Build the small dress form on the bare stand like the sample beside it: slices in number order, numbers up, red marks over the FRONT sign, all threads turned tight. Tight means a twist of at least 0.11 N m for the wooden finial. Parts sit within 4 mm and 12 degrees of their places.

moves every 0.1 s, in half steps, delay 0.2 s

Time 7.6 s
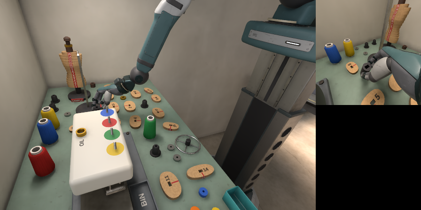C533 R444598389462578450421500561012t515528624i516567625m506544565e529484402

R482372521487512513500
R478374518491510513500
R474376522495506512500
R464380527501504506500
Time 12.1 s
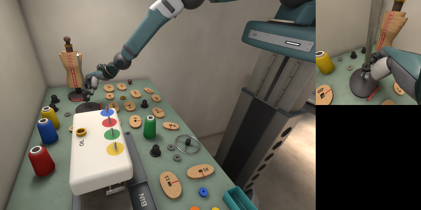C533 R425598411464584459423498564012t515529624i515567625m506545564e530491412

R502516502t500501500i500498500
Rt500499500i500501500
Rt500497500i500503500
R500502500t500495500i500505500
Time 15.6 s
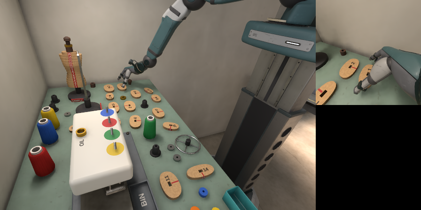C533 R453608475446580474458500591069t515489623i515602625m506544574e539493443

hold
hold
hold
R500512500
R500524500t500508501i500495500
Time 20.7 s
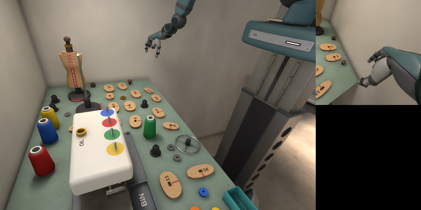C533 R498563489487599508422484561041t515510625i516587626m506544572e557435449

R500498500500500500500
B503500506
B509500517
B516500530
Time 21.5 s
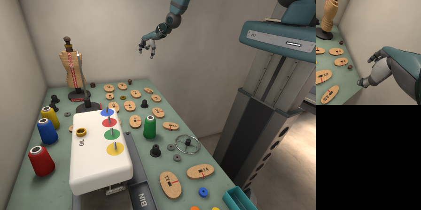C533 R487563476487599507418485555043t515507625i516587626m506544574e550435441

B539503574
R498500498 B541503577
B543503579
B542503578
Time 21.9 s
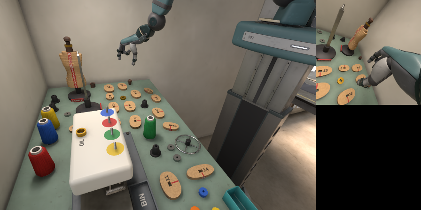C533 R464563440486599505409485537043t515507625i516587626m506544574e532435418

B541503578
B539503574
B536503567
B532502559
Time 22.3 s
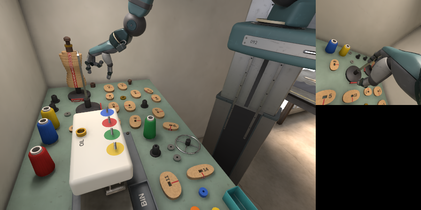C533 R446563393485599501402485515043t515507625i516587626m506544574e518435387

B527502549
B522501539
R502500502 B515501529
B509501517
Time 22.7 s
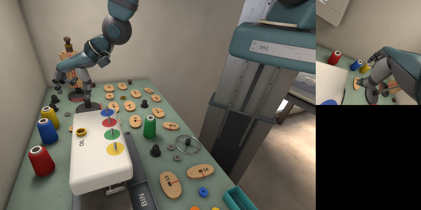C533 R440563354485599499401485497043t515507625i516587626m506544574e512435361

R500498504 B502501507
B494501501
B485501499
B477500501
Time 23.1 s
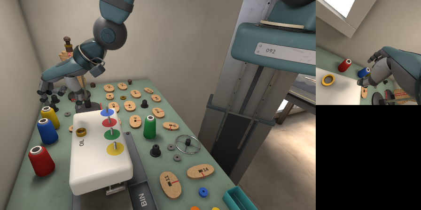C533 R440563342485599498401485492043t515507625i516587626m506544574e511435352

B468500502
B460500502
R502500502 B453500500
B447500500
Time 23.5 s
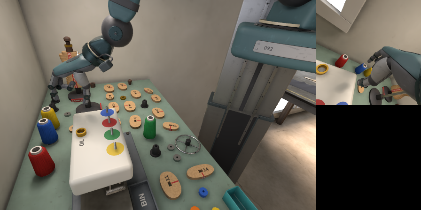C533 R443563351485599498401485493043t515507625i516587626m506544574e515435361

B441500499
B436500498
B433500497
B430500497
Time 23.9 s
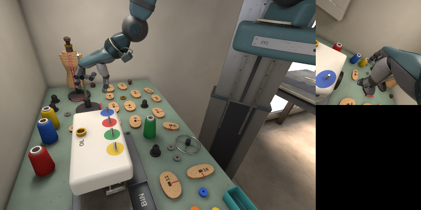C533 R452563371485599498401485493043t515507625i516587626m506544574e524435381

B428500496
B426500496
B427500496
B429500496
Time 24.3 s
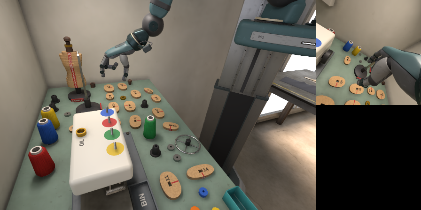C533 R465563399485599498401485494043t515507625i516587626m506544574e536435408

B432500496
B435500497
B439500497
B444500497
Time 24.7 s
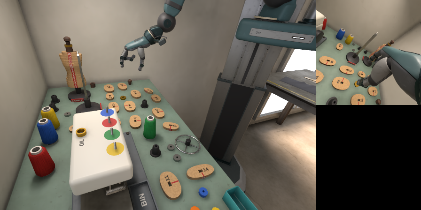C533 R478563428485599498401485495043t515507625i516587626m506544574e549435436

B451500497
B458500498
B466500498
B473500498
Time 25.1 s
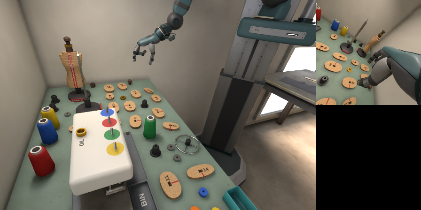C533 R488563451485599498401485496043t515507625i516587626m506544574e560435458

B482500499
B490500499
hold
hold
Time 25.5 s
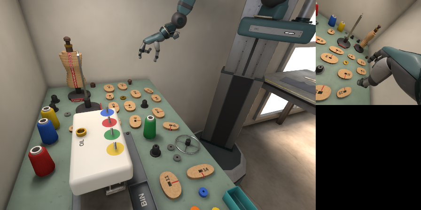C533 R493563462485599498401485496043t515507625i516587626m506544574e565435469

hold
hold
hold
hold
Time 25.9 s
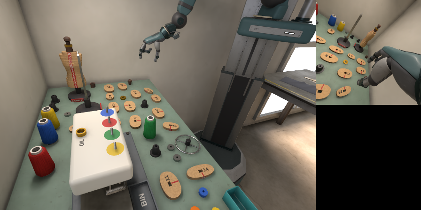C533 R493563462485599498401485496043t515507625i516587626m506544574e565435470

R496504500
R477522506506494499500
R453548512514488499500
R432576518520482498500
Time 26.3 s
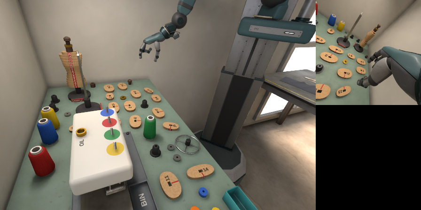C533 R493563462485599498401485496043t515507625i516587626m506544574e565435470

R418596521524478496500
R412604525526476496500
R410606525526476496500
R406602524528474498500
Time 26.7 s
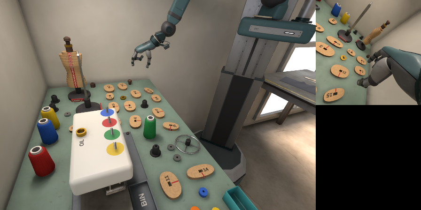C533 R480577466487599510402489483043t515507625i516587626m506544574e557451471

R410598525528472498500
R432588518522478500500
R457574512514484501500
R479544506508492503500
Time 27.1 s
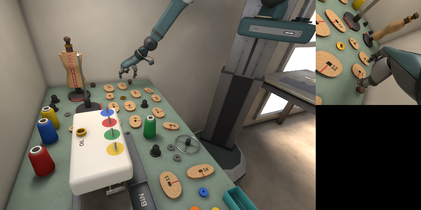C533 R461599473487595527407498463043t515507625i516587626m506544574e551481473

hold
hold
hold
hold
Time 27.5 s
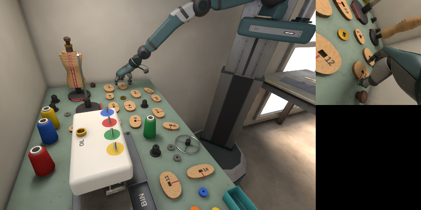C533 R455609475485593532410500457043t515507625i516587626m506544574e553499473

R500500498
hold
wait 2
R500512498
R500524498t500504500i500496500
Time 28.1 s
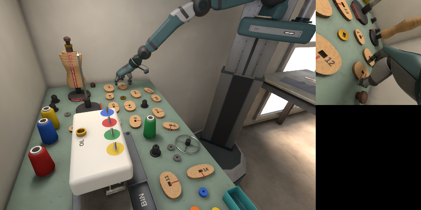C533 R455609474484593532410500457043t515507625i516587626m506544574e553499473

R502528498
R500522500
R500512500t500503500i499496500
Rt500503500i499496500
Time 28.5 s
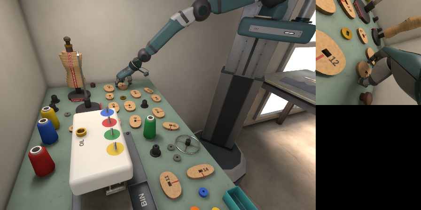C533 R456613474485593532410500457039t515510625i516583626m506544574e554504473

Rt500503500i500496500
Rt500503500i500495500
Rt500503500i500495500
Rt500499500i500499500
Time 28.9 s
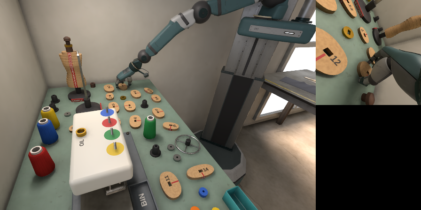C533 R455614474484593532410500457034t515513625i515579626m506544574e555506473

R500500500498502498500t501504499i501496499m500500499
R498500502488514495500t501507499i501494499m500500497
R498498504479526490500
R498496504477530492500t500508499i500493499m500500497
R498494502480526494500m500500497
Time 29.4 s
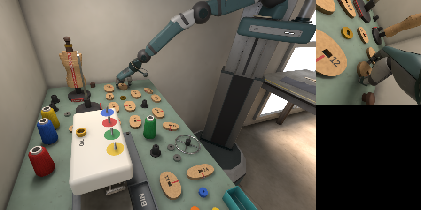C533 R455614474487595530408500460032t515513624i515577625m506544573e555507473

R498484502488516497500m500500497
R500470500t500507500m500500497
R504438496502498500500
R509408491504494500500m500500497
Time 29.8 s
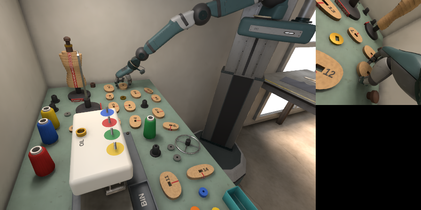C533 R455613474496598518403500477031t515514624i515577625m506544569e555508474

R513382485504492500500
R518370481506490500500
R520362480506488500500
R520362480506488500500
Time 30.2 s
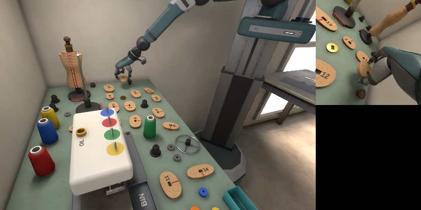C533 R457596473494598519403500474032t515514625i515577625m506544566e551484474

R518364481506490500500
R518364481506490500500
R518364481506490500500
R518368481506490500500
